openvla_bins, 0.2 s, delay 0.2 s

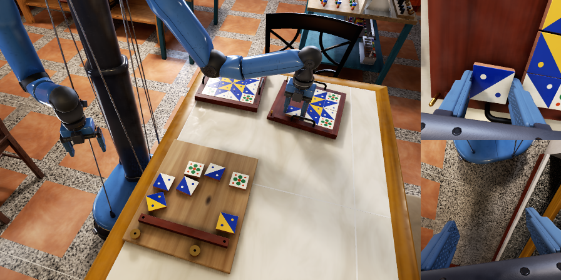R -421 32 1006, -1 67 74, 98 -15 14, 94. L 313 -110 1091, 0 67 74, 91 31 -27, 51. Base. Camera 1793, 1 -67 -74

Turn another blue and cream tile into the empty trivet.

128 128 128 128 128 128 255 128 129 129 128 128 128 179 128 128 128
